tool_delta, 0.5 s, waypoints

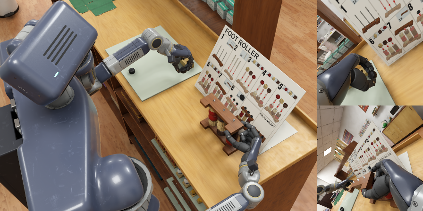R 169 976 660, -52 0 85, 85 0 52, 35, tips 15 12 125, 15 80 125, 6 44 75, -10 40 66, -21 39 60. L 2 1045 1033, 0 100 0, -90 0 -43, 22, tips 15 -28 124, 24 -65 125, 6 -65 125, -10 -40 59, -21 -40 53. Base. Camera 1972, -8 78 62, 100 10 0

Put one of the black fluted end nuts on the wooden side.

R500500500500500500482t503541488i505460487m500500494r500500494l501501495 L619503434499500499485t502485496i498508498m500507498r499498497l500499498 B500500500
